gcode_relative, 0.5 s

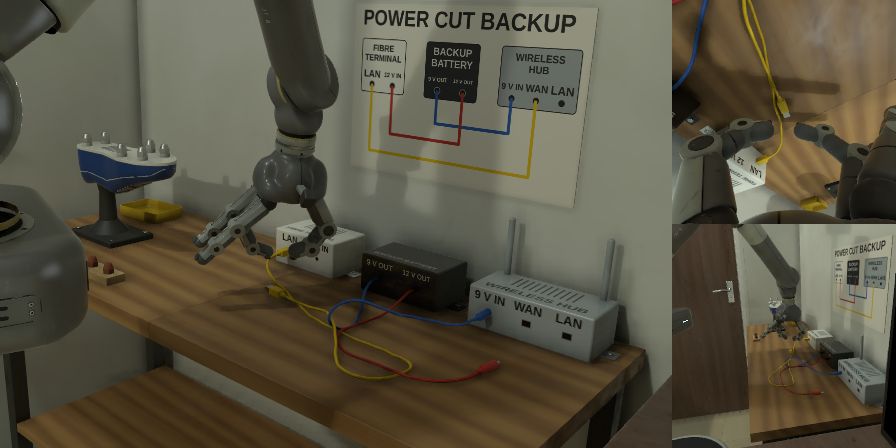R 538 303 71, -3 18 -98, -97 25 7, 24, tips 0 -25 158, 30 125 157, 0 22 160, -30 122 159. Base. Camera 33 -680 437, 51 82 -27, 86 -52 3

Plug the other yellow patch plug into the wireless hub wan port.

G91 G1 X0.2 Y2.3 Z-7.9 A0.4 B-0.2 C19.7 S23.7
